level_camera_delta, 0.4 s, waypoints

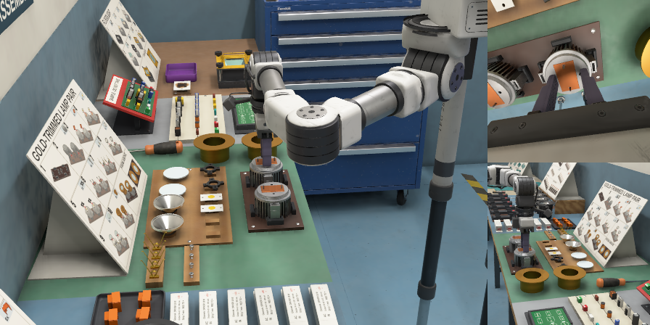R 37 663 1410, 0 100 1, -5 -1 100, 37. Base. Camera 741, -1 43 90, 100 2 0

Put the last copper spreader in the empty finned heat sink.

R499495498500500500507 B500500500
